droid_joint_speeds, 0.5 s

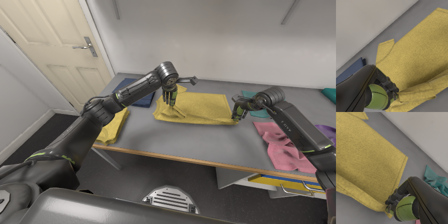R joints 48 48 -41 96 -130 83 -149, 532 -296 856, -18 0 -98, 98 0 -18, 0, tips 14 41 125, 22 52 126, 5 52 126, -13 47 122, -27 49 110. L joints 67 19 -59 94 44 -99 58, 532 52 921, -18 -1 -98, -98 -1 18, 0, tips 14 -43 124, 22 -52 126, 5 -43 123, -12 -47 122, -28 -49 110. Torso joints 377. Base. Head 9 49. Camera 101 10 1343, 65 10 -75, 15 -99 0

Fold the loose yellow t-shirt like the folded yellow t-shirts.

[0.12, -0.11, -0.05, -0.23, 0.04, 0.07, -0.10, 1.00, 0.000, 0.000, 0.000, 0.000, 0.000, 0.000, 0.000, 0.000, 0.000, 0.000, 0.000, 0.000, 0.000, 0.000, 0.000, 0.07, -0.14, 0.01, -0.52, 0.06, 0.15, -0.26, 1.00, 0.000, 0.000, 0.000, 0.000, 0.000, 0.000, 0.000, 0.000, 0.000, 0.000, 0.000, 0.000, 0.000, 0.000, 0.000, 0.000, 0.000, 0.000, 0.000, 0.00, 0.00]
